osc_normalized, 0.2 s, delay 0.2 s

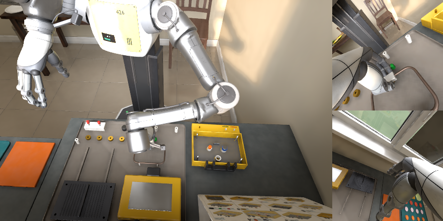R 561 38 442, 0 0 -100, 100 0 0, 104, tips 9 -10 133, 25 112 135, 7 113 135, -11 113 131. L 436 254 31, 0 0 -100, 97 24 0, 21, tips 16 -32 134, 26 -70 135, 7 -69 136, -11 -43 71. Base. Camera 856 467 836, -61 -20 -77, -30 95 0

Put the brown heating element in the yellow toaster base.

[0.000, 0.000, 0.000, 0.000, 0.000, 0.000, -1.00, 0.000, 0.000, 0.000, 0.000, 0.000, 0.000, 0.000, 0.000, 0.000, 0.000, 0.000, 0.000, 0.000, 0.000, 0.000, 0.000, 0.000, 0.000, 0.94, 0.012, -0.108, -0.029, -0.005, 0.019, -0.010, -0.006, 0.048, -0.016, 0.000, -0.004, -0.020, 0.000, 0.000, 0.000]
